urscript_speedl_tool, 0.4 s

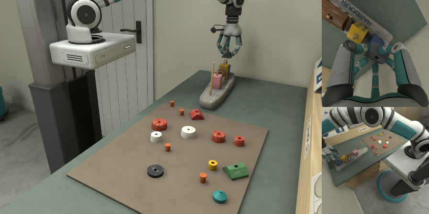R 359 311 1281, 1 100 -1, 67 0 74, 50, tips 0 -35 147, 26 -9 144, 22 29 147, -16 23 144, -27 -9 144. Base. Camera 1292, 0 44 90, 100 -1 0

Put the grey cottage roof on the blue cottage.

speedl(in_tool([0.001, -0.003, 0.047, -0.01, 0.02, 0.02]), a=5)
rq_move(198)
set_thumb([0.000, 0.000, 0.000])
set_index([0.000, 0.000, 0.000])
set_middle([0.000, 0.000, 0.000])
set_ring([0.000, 0.000, 0.000])
set_little([0.000, 0.000, 0.000])
set_base([0.000, 0.000, 0.000])
